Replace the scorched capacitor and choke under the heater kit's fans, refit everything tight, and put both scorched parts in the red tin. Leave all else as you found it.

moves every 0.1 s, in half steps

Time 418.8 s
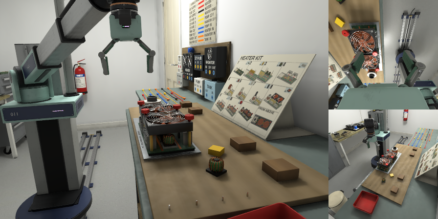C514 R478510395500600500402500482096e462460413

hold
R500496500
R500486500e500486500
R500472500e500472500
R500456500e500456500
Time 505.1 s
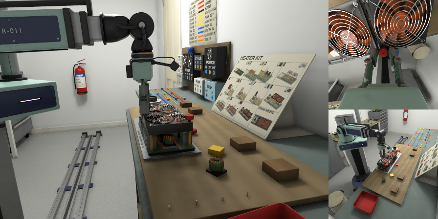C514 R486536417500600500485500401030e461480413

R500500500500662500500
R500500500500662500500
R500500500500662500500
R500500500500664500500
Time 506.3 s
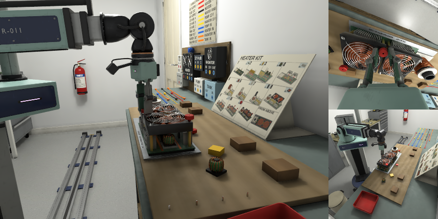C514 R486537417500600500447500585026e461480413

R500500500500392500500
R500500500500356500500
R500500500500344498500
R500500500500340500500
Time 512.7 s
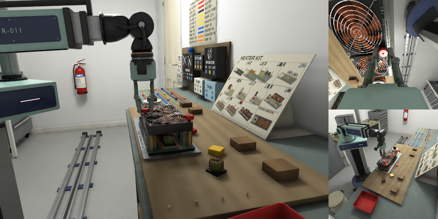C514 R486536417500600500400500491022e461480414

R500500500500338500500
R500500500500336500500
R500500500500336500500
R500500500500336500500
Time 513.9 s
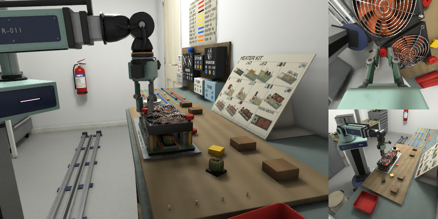C514 R486536417500600500597500475022e461480413

R500500500500336500500
R500500500500336500500
R500500500500338498500
R500500500500338500500
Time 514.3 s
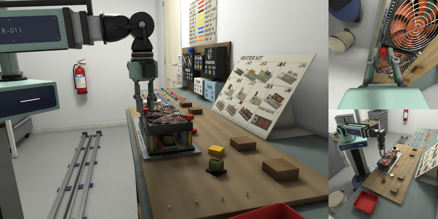C514 R486536417500600500580500560022e461480413

R500500500500336500500
R500500500500344500500
R500500500500386500500
hold
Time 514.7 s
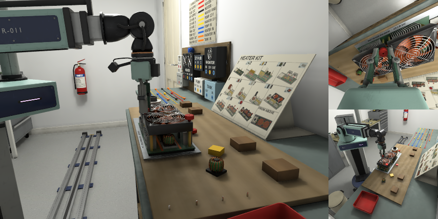C514 R486536417500600500520500598022e461480414

R500500500500472500500
hold
hold
hold
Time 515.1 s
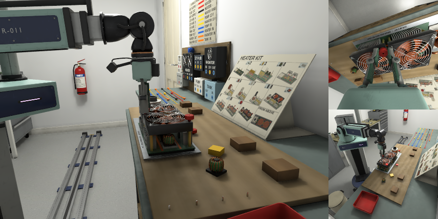C514 R486536417500600500508500600022e461480414

R500500500500550500510
R500500500500600500508
R500500500500640500500
R500500500500656500500
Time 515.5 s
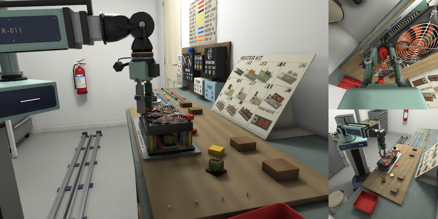C514 R486536417500600500547500588030e461480414

R500500500500660500500
R500500500500662500500
R500500500500662500500
R500500500500664500500
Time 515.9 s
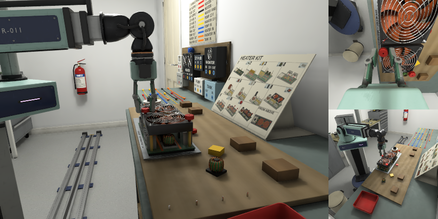C514 R486536417500600500600500508030e461480413

R500500500500664500500
R500500500500664500500
R500500500500662500500
R500500500500662500500
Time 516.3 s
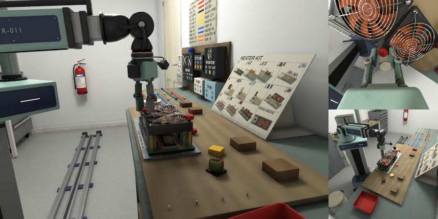C514 R486536417500600500568500427030e461480413

R500500500500662500500
R500500500500662500500
R500500500500664500500
R500500500500664500500
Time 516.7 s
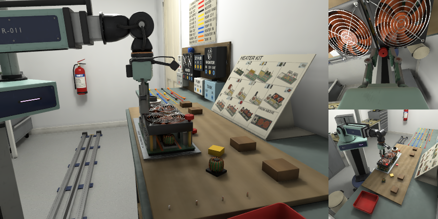C514 R486536417500600500497500400030e461480414

R500500500500664500500
R500500500500646500487
R500500500500564500500
R500500500500468500500
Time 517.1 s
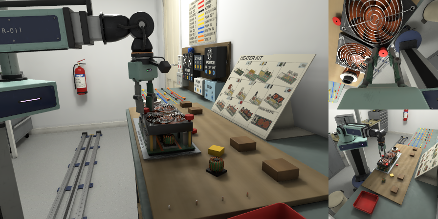C514 R486536417500600500429500430027e461480414

R500500500500392500500
R500500500500356500500
R500500500500342500500
R500500500500338500500
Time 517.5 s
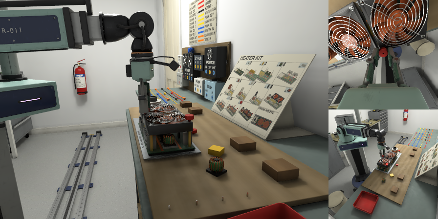C514 R486536417500600500497500400023e461480414

R500500500500336500500
R500500500500338500500
R500500500500338500500
R500500500500338500500
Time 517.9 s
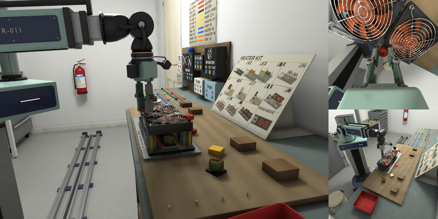C514 R486536417500600500576500435023e461480413

R500500500500336500500
R500500500500336500500
R500500500500336500500
R500500500500336500500
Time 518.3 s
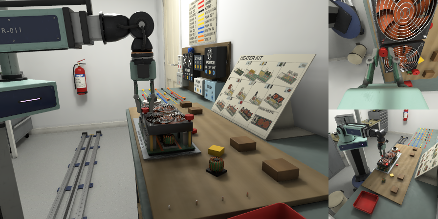C514 R486536417500600500598500520023e461480413

R500500500500336500500
R500500500500338500500
R500498500500338500500
R500496500500346500500
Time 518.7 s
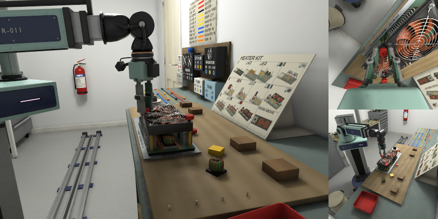C514 R486536417500600500546500589023e461480413

R500496500500386500500
hold
R500500500500472500500
R500500500
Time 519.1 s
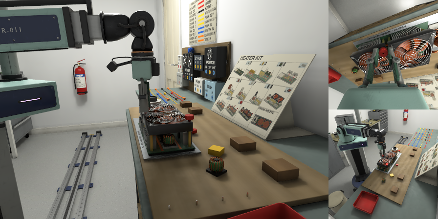C514 R486536417500600500509500600023e461480413

hold
hold
R500490500500504498500
R500478500500514498500
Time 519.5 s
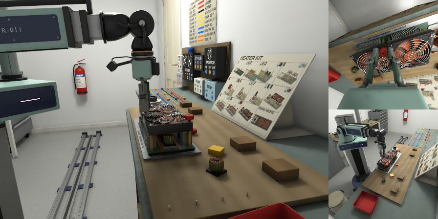C514 R486535417500600500510500600023e461479413

R502468500500544494500
R506464500502578492500
R514466501504606490500
R522466501508622490500
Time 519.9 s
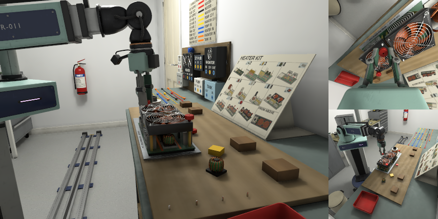C514 R487529417504600501549497587023e460475413

R532468501510632490500
R540470502510636492500
R550474502512636493500
R558478503514636495500
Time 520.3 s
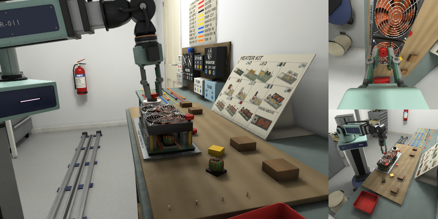C514 R493525417510600501595490531023e462471413

R566482505516636497500
R572486505516636497500
R576490507516636499500
R576492507516636499500
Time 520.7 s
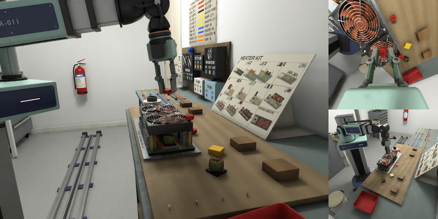C514 R505522418512599502590490457023e472469414

R576498509518636499500
R574502509518636499500
R570508509518636501500
R564510507520636501500
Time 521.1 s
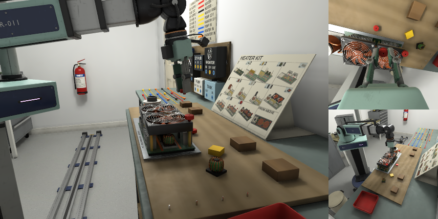C514 R515523420514599502545495411023e483469416

R558516507520636503500
R552520506520636503500
R546526504518636503500
R540530504518638505500
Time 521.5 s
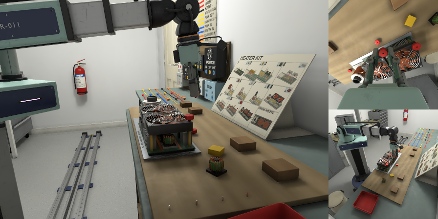C514 R525526421513599502463507407023e492471416

R532536501516638505500
R526540501516638505500
R518546499516636507500
R512552497514636507500
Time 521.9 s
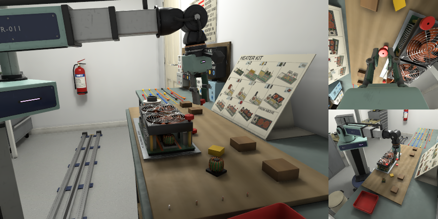C514 R529533421511599501409510459023e497477417

R506558494514636509500
R500564494512636509500
R494572492510636508500
R488576491508632510500
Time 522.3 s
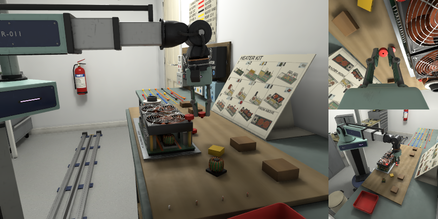C514 R529543420507600501406506532023e500485416

R484578489504620510500
R484576491502600510500
R488566493502570508500
R492556496500542506500
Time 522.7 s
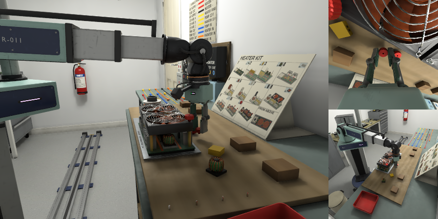C514 R527554419502600500432501573023e501495416

R496538498500522504500
hold
hold
R500502500
hold
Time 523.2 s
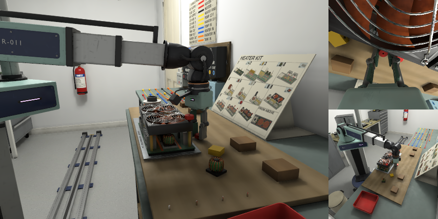C514 R526559418500600500439500580023e501499416

hold
R500500500500500500510
hold
hold
hold
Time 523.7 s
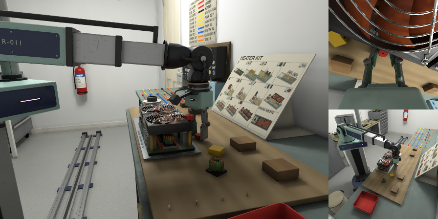C514 R526559418500600500439500580033e501499416

R500492500
R500476500
R500448496500500496500
R500412490502504490500
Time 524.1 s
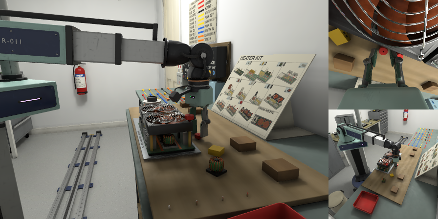C514 R526557418500600500439500580033e501496416

R495386474503510484500
R490372454503518482500
R479380431503528486500
R464398412502540492500
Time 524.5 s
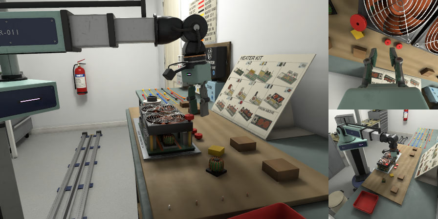C514 R526539414508600501444504583033e495481410

R454428406502546498500
R452458414502548504500
R459492434501544512500
R472522461501536516500
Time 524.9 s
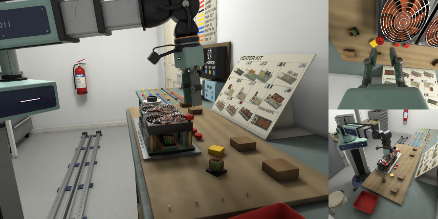C514 R519528400509600500466503594033e488473399

R485542479501526516500
R494550492499514512500
R498544498500506508500
R498530500
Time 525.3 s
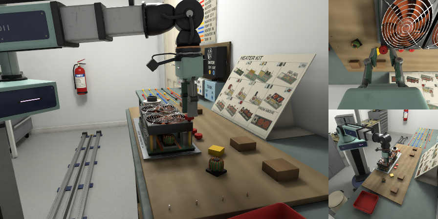C514 R516535396501600500480500598033e491479397

R500516502500500502480
hold
R500502500
hold
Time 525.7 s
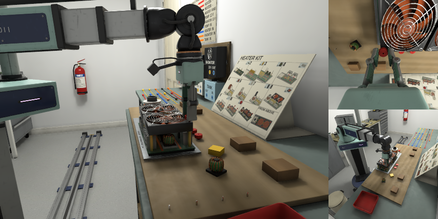C514 R516537396500600500480500598024e491480397

hold
hold
hold
hold
R500500500500452500500
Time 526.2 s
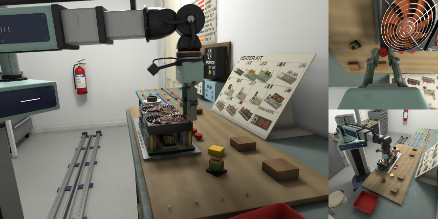C514 R516537396500600500479500598023e491480397

R500500500500402500500
R500500500500360500500
R500500500500344500500
R500500500500340500500
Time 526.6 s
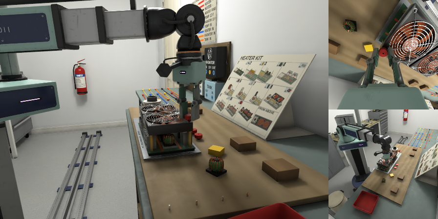C514 R516537396500600500419500559023e491480397

R500500500500338500500
R500500500500338500500
R500500500500336500500
R500500500500336500500
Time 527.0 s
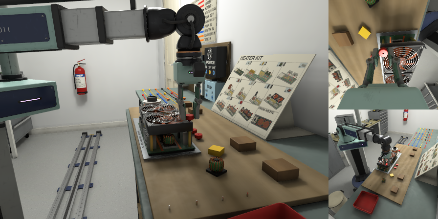C514 R516537396500600500403500474023e491480397

R500500500500336500500
R500500500500338500500
R500500500500338500500
R500500500500338500500
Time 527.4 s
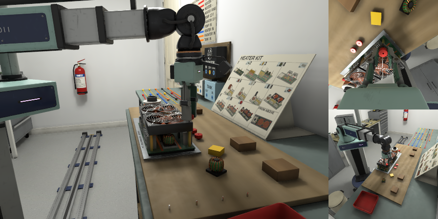C514 R516537396500600500460500409023e491480396

R500500500500336500500
R500500500500336500500
R500500500500336500500
R500500500500338500500
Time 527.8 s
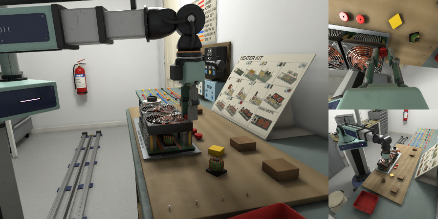C514 R516537396500600500536500407023e491480397

R500500500500338500500
R500500500500338500500
R500500500500336500500
R500500500500336500500
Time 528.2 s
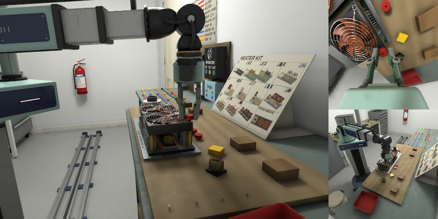C514 R516537396500600500598500481023e491480397

R500500500500336500500
R500500500500336500500
R500500500500336500500
R500500500500338500500
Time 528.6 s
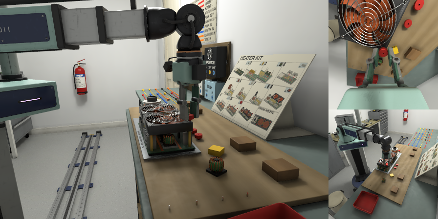C514 R516537396500600500583500556023e491480397

R500500500500346500500
R500500500500386500500
hold
hold
